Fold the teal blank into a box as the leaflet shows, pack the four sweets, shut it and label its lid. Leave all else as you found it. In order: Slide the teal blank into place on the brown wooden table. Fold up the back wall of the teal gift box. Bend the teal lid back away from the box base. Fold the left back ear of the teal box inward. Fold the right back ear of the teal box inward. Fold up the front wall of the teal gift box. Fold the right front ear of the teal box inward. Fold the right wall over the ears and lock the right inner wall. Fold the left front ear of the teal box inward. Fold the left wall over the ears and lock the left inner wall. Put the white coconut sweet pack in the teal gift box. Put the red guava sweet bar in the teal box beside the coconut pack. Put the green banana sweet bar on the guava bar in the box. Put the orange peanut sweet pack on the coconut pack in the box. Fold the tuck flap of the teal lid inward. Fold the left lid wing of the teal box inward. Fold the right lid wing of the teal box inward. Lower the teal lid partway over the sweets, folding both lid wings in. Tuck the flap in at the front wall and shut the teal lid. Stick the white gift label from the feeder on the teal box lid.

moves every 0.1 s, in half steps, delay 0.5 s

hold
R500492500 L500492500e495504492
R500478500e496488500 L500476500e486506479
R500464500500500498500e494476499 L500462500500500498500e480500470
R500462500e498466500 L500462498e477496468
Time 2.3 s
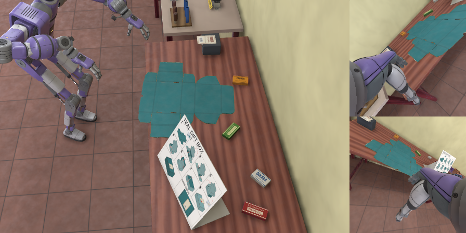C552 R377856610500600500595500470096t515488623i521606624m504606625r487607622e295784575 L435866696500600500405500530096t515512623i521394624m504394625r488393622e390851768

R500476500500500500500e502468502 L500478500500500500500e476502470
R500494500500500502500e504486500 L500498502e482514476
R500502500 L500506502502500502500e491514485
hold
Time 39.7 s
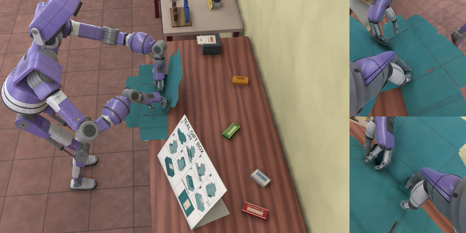C552 R466892580519598508589479540040t515519624i521574625m504574625r488575622e389849507 L463894629487594530492468594018t518447617i522429629m505398624r487393621e402836661

hold
Rm500502500
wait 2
R476488498505508488500
R446474499508516475500
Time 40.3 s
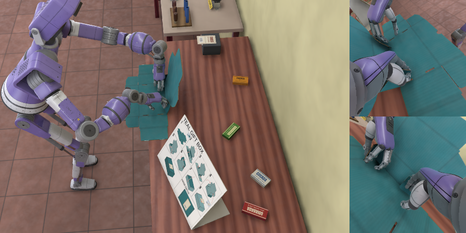C552 R467892580519598509589479540040t515519624i521574625m504574625r488575622e389849507 L463894629487594530492468594018t518447617i522429629m505398624r487393621e402836661

R423476503511518471500e425542480
R415486509509520471500e418548491
R408496514509524471500m500499500e409556508
R402500522508524473500
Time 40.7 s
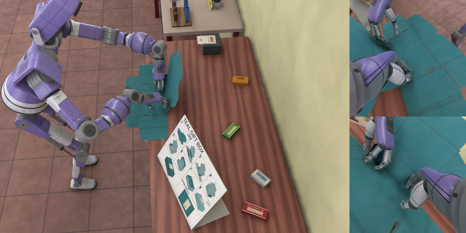C552 R465891580522597509589476538041t515519624i521574625m504575625r488575622e387851506 L463894629487594530492468595018t518447617i522429629m505398624r488393621e402836661

R401502534504524474500
R404506546502526474500
R411506555502526476500e417550577
R413508557502524478500e427540580
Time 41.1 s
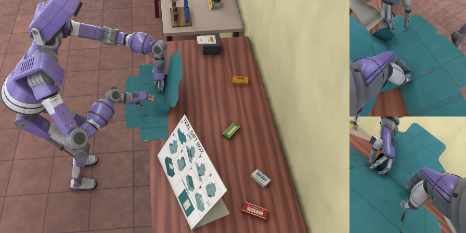C552 R448887582544589511586455523041t515519624i521574625m504575625r488575622e370861504 L463894629487594530492468595018t518447617i522429629m505398624r487393621e402836661

R427512552502520480500e442528571
R440520547501518484500e454520564
R463530539501512488500
R483544531501506494500
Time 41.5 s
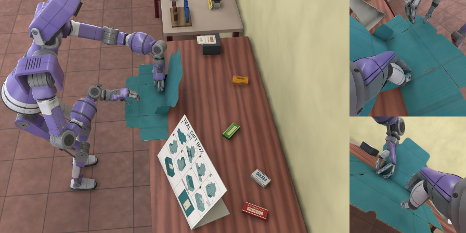C552 R429888590561579504579439506040t515519624i521574625m504574625r488575622e350872517 L463894629487594530492468594018t518447617i522429629m505398624r487393621e402836661

R502556522
R514558519
R533540513
R545518508
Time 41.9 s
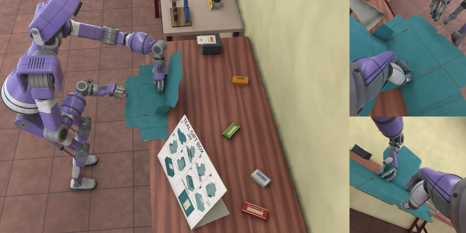C552 R416891599570571496571430496040t515519624i521574625m504574625r488575622e341877530 L463894629487594530492468594018t518447617i522429629m505398624r487393621e402836661

R546498504
R536480503
R522456502e518500502
R518434502e516500499
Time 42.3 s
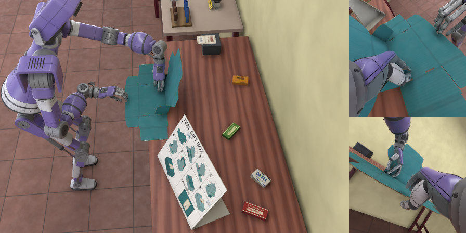C552 R419901603571570496570429495040t515519624i521574625m504574625r488575622e342878535 L463894629487594530492468594018t518447617i522429629m505398624r487393621e402836661

R526428502e520500506
R538432503t501505500
R554444505t501507500
R570458504t501509500
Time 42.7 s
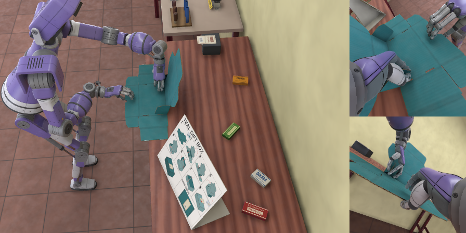C552 R426897604570571496571429495042t515517624i521574625m504574625r488575622e346878536 L463894629487594530492468595018t518447617i522429629m505398624r487393621e402836661

R580480507t502512499
R582498507t503514499e555490519
R576514506t503514499e549490514
R560520503t504514499e535492511 Lt499499501
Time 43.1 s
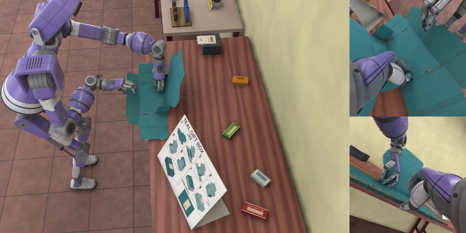C552 R432884605570571496571430495048t513512625i521574625m504574625r488575622e351878538 L463894629487595530491469595018t517447617i522429629m505398624r487393621e402836661

R510508499t503512498e504500498 Lt500497500
R458490492e473506486 Lt501494499
R435492484e458508474 Lt501491496
R438504475t501500500 Lt501489494
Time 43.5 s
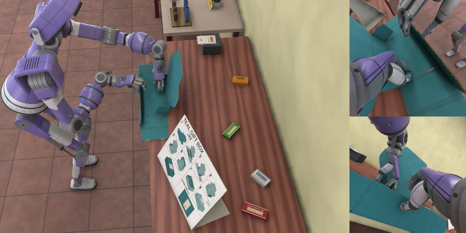C552 R447882606570571496571430495043t514516625i521574625m504574625r488575622e361876542 L463894629487594530491468594018t517447617i522429629m504398624r487393621e402836661

R455516462498500504500t500498501 Lt501489493
R470522449499496510500t499496501
R486526431501494516500t499496501
R497528415500490522500t498495501e492476405
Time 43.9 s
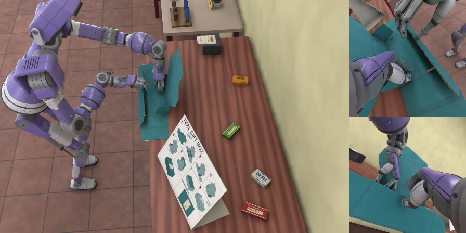C552 R442881604570571496571429495032t517527623i521574625m504574625r488575622e358877540 L463894629487594531492468594019t518447619i522430629m504398624r487393621e402836661

R506528406498490524500t499495500e503464396
R508528402500490526500t499497500e505454394
R508528406500490526500e505446398
R507526412500490524500e506440408
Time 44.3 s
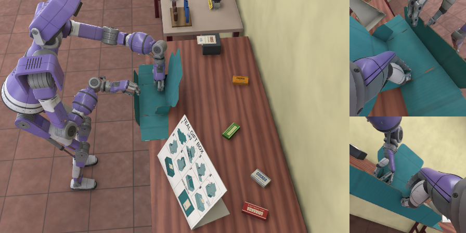C552 R435885594566575498575434497035t516524624i521574625m504574625r488575622e351876528 L463894629487594530492468595018t518446618i522428629m505398624r488393621e402836661

R507516444499494516500
R504508480499498506500
hold
hold
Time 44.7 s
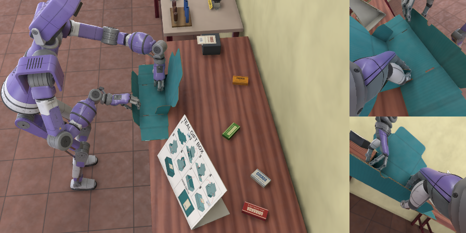C552 R435891574551586502586449504040t515520624i521574625m504574625r488575622e352867506 L463894629487594530492468595018t518446618i522428629m505398624r488393621e402836661

R521506466499500510500t500497500i500503500m500503500r500503500
R542510435498498520500t500491500i500509500m500508500r500509500
R549504444498498518500t500486500i500514500m500513500r500514500 Lt499502501
R545494472499500510500t500483500i500516500m500516500r500516500
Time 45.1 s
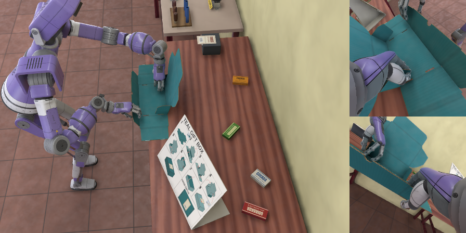C552 R435893567545589503589455507040t515520624i521574625m504574625r488575622e352861498 L463894629487594530492469595018t518446618i522428629m505398624r488393621e402836661

R549486496t500482500i500514500m500518500r500515500 Lt499500500
R557480509t500482499i500516499m500518500r500516500e547500516 Lt500495497
R563478519t500487499i500513499m500513500r500510500 Lt501493496
R558480527t500492498r500508499 Lt501492495
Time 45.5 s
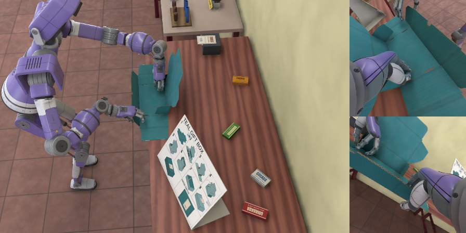C552 R442895557536593503593464508056t515512624i521583625m504582625r487583622e357855492 L463894629487594530492468594018t518447618i522429629m505398624r488393621e402836661

R547480536t501496499 Lt501491494
R536480545r500503500
R523482554t502500500
R511486557t502502501
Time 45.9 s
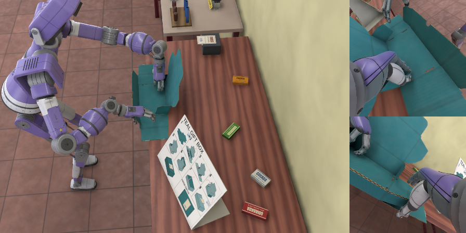C552 R453891558535594503593465508096t514489623i522604625m504604626r487603622e366855495 L463894629487594531492468594019t517449619i522431629m504398624r487393621e402836661

R501490558t503503501
R497488554e523512538
R508456529t503502501i500503499e533492519
R518422498
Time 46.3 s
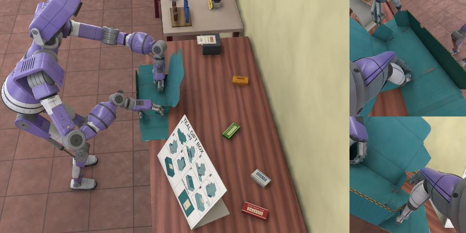C552 R460887565535594503593465508096t514484622i521604625m504606626r487607622e372857502 L463894629487594530492468594018t518448618i522430629m505398624r488393621e402836661

R520420482i500502499 Lt499500501
R510440473500502498500 Lt500498501
R492464455501504490500t499500500 Lt500495500
R471480435502506482500 Lt501491497
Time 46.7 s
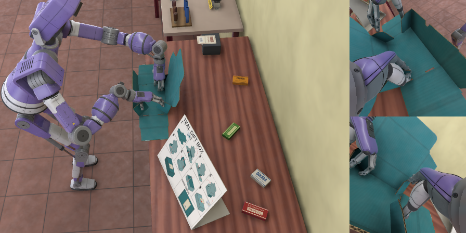C552 R461882577535594503593465508096t515488623i521604625m504606626r487607622e379860511 L463894629487594530492469595018t518447618i522430629m505398624r488393621e402836661

R457490420502506478500e425482419 Lt502488494
R451494416500506476500e415472416 Lt502490494
R452506428498508478500e417474433 Lt501493495
R456522448497508484500
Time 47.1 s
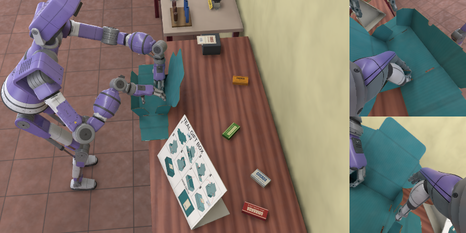C552 R462868571538592502592462506096t517488623i521606624m504606626r487607622e382855507 L463894629487594530492468595019t517449620i522431629m504398624r487393621e402836661

R457546468493508485500
R453570482491510487500
R451586492489512489500
R448592494487514489500e439538529
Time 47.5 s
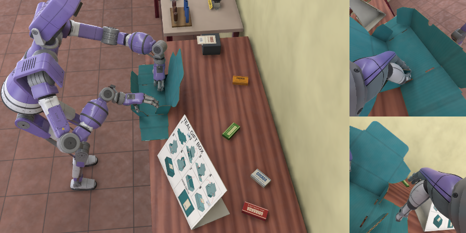C552 R454866555552586501586448503096t515488623i521606624m504606626r487607622e369852494 L463894629487594530492468594018t518446619i522429629m505398624r488393621e402836661

R448594496487514489500e443534531
R448594498487512489500e447534536
R446596497487512489500e450534540
R450592496489512487500e460530541
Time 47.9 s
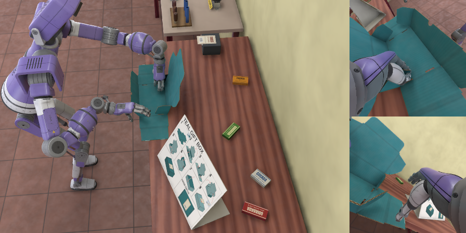C552 R443879549561579492579439499096t515488623i521606624m504606626r487607622e350855490 L463894629487594530492468595018t518447619i522430629m505398624r488393621e402836661

R460590495491508485500e473526538
R477588490495502484500e489522531
R495590484504494480500e510520527
R512582479508488477500
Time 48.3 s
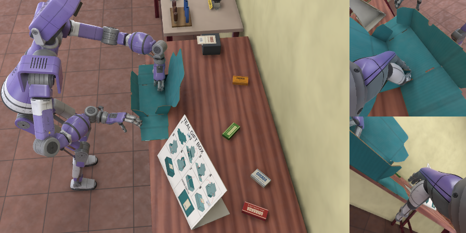C552 R431898547566572479574432498096t515488623i521606624m504606626r487607622e339862498 L463894629487594530492468595018t518447619i522430629m505398624r488393621e402836661

R511554485507490485500 Lt500500501
hold
Lt500497498
hold
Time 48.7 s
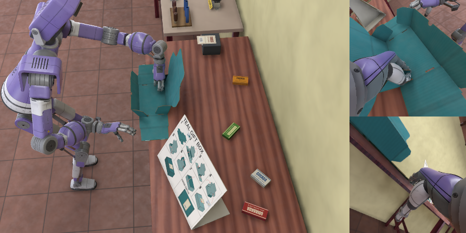C552 R426917545574562476564423499096t515488623i521606624m504606626r487607622e336867505 L463894629487594530492468595018t518447618i522430629m504398624r488393621e402836661

L495522508506500503500t500496497
R502502500 L491526509501498492500t500495496e481516531
L485532511494496479500t501493495
L481534512490494473500
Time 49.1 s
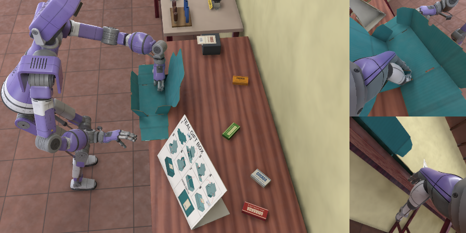C552 R427923543580557481558419499096t515488623i521606624m504606626r487607622e339868507 L463894629487594530492468594019t517449620i522432629m504398624r487393621e402836661

L483536513488494473500
L483536511490494473500
L485536509492496473500t500500502
L489536507497498484500t501498501
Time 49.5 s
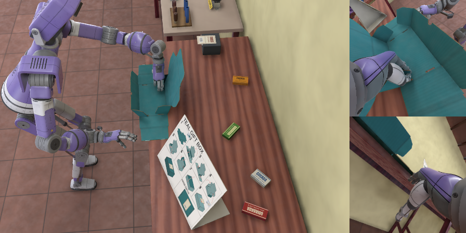C552 R427924543579558481559419499096t515488623i521606624m504606626r487607622e339868507 L462895629495597526488474596018t517448618i522432629m505398624r487393621e398839668

L493534509t503494500
Lt504490497
Lt505487494
R502494500500500502500 Lt504490495
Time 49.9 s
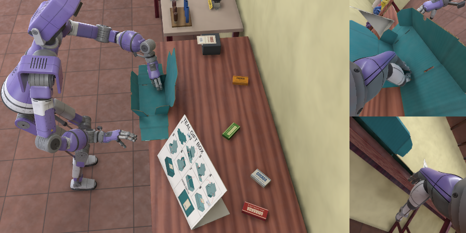C552 R427924543579558481559419499096t515488623i521606624m504606626r487607622e339868507 L461897630517598514480490597019t516449618i522434629m504394625r487393621e386847680

R498456502499494510500 Lt503495497
R496414504498486520500
R497394506498480524500
R503396510498476524500e513422415
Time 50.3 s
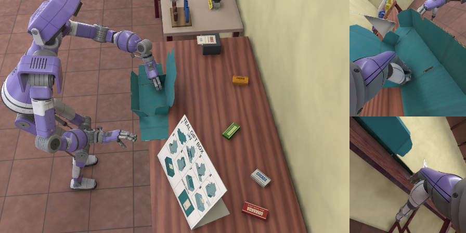C552 R427924543579558481559419499096t515488623i521606624m504606626r487607622e339868507 L460897630519597512479492597018t517447620i522434629m504394625r487393621e384848681

R517406513498472524500
R533418517496470524500
R543432518494468524500
R547438518494468524500
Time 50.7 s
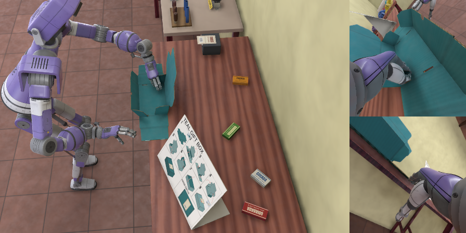C552 R426909544573567487568427505096t515488623i521606624m504606626r487607622e336859495 L461897630519597512479492597019t517448620i522434629m504394625r487393621e384848681

R549442516496468522500
R553444517496468524500
R558454521494468524500
R564464526494468522500
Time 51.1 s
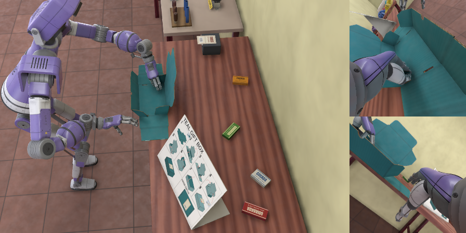C552 R430892548562579499577440523096t515488623i521606624m504606626r487607622e345843481 L461897630519597512479492597019t517448620i522434629m504394625r487393621e384848681

R572480528492468521500
R579490533492466519500
R581498537492468517500
R571504534493472515500
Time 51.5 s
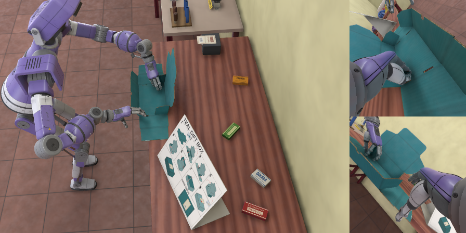C552 R439881551549587507578452541096t515488623i521606624m504606626r487607622e355833476 L461897630519597512479492597019t517448620i522434629m504394625r487393621e384848681

R548518522495482510500
R525532512498492504500
R504534504500498502500e509506509
R496524500
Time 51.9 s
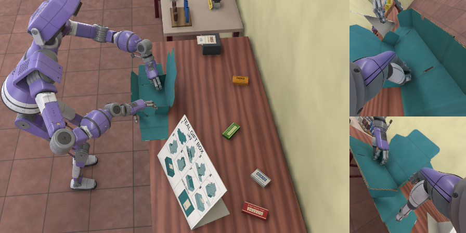C552 R455878558532594512570468563096t515488623i521606624m504606626r487607622e376827481 L461897630519597512479492597019t517448620i522434629m504394625r487393621e384848681

R498512500
hold
hold
L499526506513502513500t501500499
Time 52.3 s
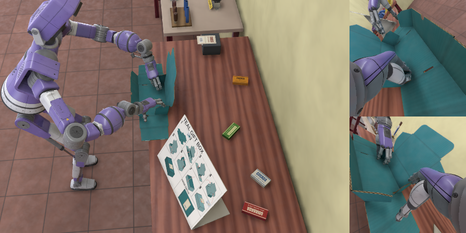C552 R461883562527596512566473570096t515488623i521606624m504606626r487607622e384827485 L461897630519597512479492597019t517448620i522434629m504394625r487393621e384848681

Rm500498501 L502518504522502524500t501500500i500501500
Rm501497501 L504510502526504528500t500501500i501500500
L504506502524504526500i500499500r500499500
R496508500m501496501 L502508502517502517500t500501500i499498500
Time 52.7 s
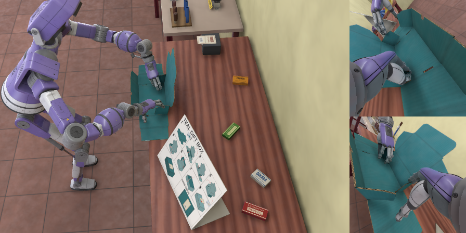C552 R461884562527595513566472570096t515488623i521606624m504608625r487607622e383827485 L461897630519597512479492597019t517448620i522434629m504394625r487393621e384848681

R490512499m501494501 L500512504t500501500i499496500
R486514499 L497514506508500505500t499509501i500492499
R488514499m501493501 Lt498529503i500487497m502501502r500501500
R490514497m501493501 Lt498541503i500478496
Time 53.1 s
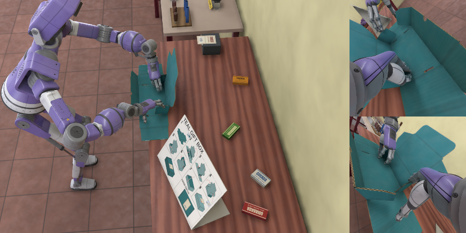C552 R461884562528595513566471570096t515488623i521606624m504609625r487607622e383827485 L461895630504597523484477596022t518451621i522434629m503393624r487393621e393843674

R490514497 Lt498536502i500480496
Rm500494501 Lt499527500i500479498m503502502
Lt500518500i500486500
Lt500516498i500486498
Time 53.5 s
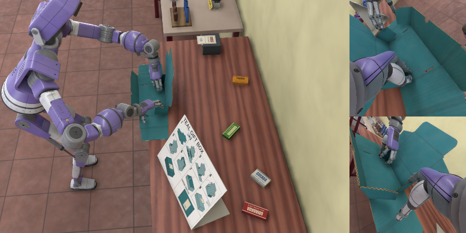C552 R459885562528595513566471570096t515488623i521606624m504608625r487607622e382827485 L461895630502597525485475596036t517462622i521428629m502392624r487392621e394842672

hold
Rm499497502 Lt500505499m503502502
Li500499500m503503502
Rm499498502
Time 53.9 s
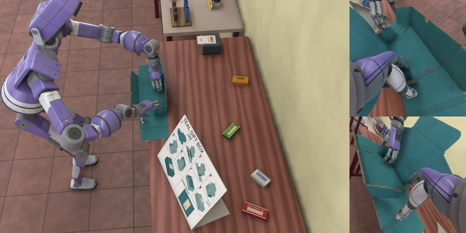C552 R458885561528595514565471570096t515488623i521606624m505605625r487607622e381828484 L461895629502597525485475596090t515502625i521402626m503393625r487393621e394842672

hold
Rm499499501 Lm504503502
hold
Rm499499501
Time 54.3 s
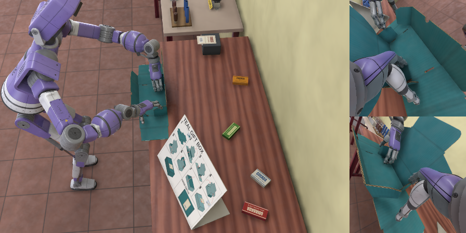C552 R457885561528595514565471570096t515488623i521606624m505604625r487607622e381828484 L461895629502597525484475596096t515512623i521394624m503393625r487393621e394842672

hold
Rm499499500 L497512506505502506500
L499500506503500508500
L500492504501500508500
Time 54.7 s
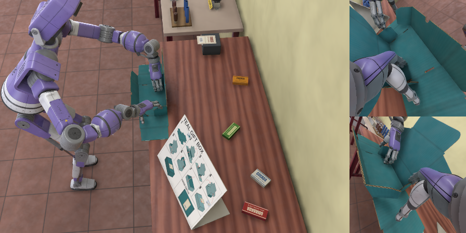C552 R457885561528595514565471570096t515488623i521606624m504605626r487607622e381828484 L461895629502597525484475596096t515512623i521394624m503393625r487393621e394842672

Rm499498501 Lm502503501
L502496500m498499499
Lm497498498
R500510500
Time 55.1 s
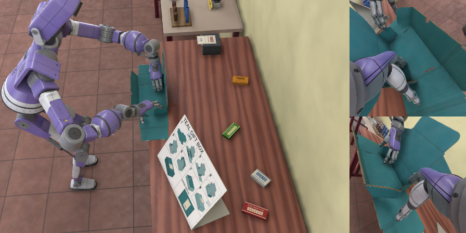C552 R458885561528595514565470570096t515488623i521606624m504607625r487607622e381828484 L461895630500597525485475596096t515512623i521394624m505393626r487393621e395841672

Lt502490501i501501500
Rm499496501 Lt503484502i501510503
Lt504470503i502515504
Lt503468501i503515503
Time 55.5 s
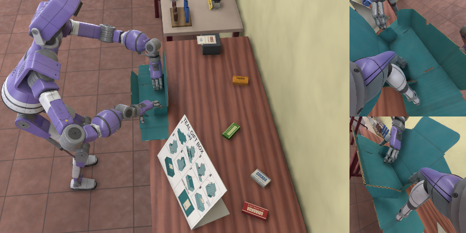C552 R458885561528595514565471570096t515488623i521606624m504607625r487607622e381828484 L461893630498597525485475596096t515512623i521394624m506395626r487393621e396841672

Lt503470498i502515502
Lt503472496i501515501
Rm500496502 Lt502478495i499515500
Li499515499
